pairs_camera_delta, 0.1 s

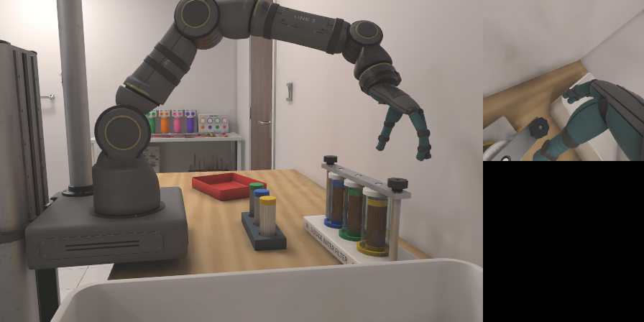R 274 -20 675, -1 99 17, 37 16 -92, 81, tips 13 -10 103, 20 89 104, 5 90 105. Base. Camera 328, 0 -99 -16

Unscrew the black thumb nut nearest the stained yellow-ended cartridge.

position x=+1 y=+4 z=+1 rotation rx=-0.4 ry=+1.2 rz=-0.5 | base forward=+0 left=+0 turn_left=+0.0
